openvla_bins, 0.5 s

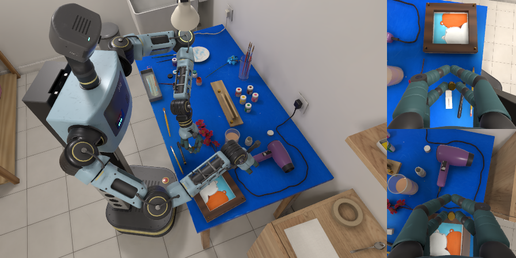R 230 139 1101, 43 26 87, 55 68 -48, 0, tips 19 -7 131, 19 6 130, -19 14 131, -19 -14 131. L 4 91 1215, 26 83 49, -88 42 -23, 0, tips 18 4 130, 19 -9 130, -19 -13 131, -19 15 131. Base. Camera 1185, -5 -56 -83

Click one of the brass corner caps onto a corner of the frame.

128 128 128 129 128 128 1 128 128 128 128 128 128 128 128 128 128 128 128 128 128 128 128 128 128 0 128 128 128 128 128 128 128 128 128 128 128 128 120 70 98
